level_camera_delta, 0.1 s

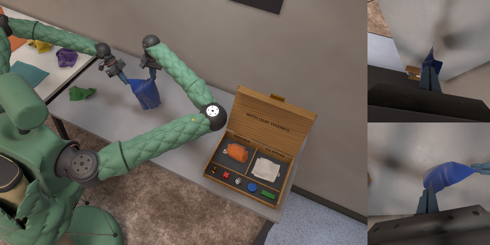R -121 1136 1236, 0 100 0, -96 0 29, 2. L -274 1213 1266, 56 77 -29, 45 1 89, 2. Base. Camera 2258, 3 78 63, 100 -4 0

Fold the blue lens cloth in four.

R494510486500505500498 L486489498509499518499 B500500500
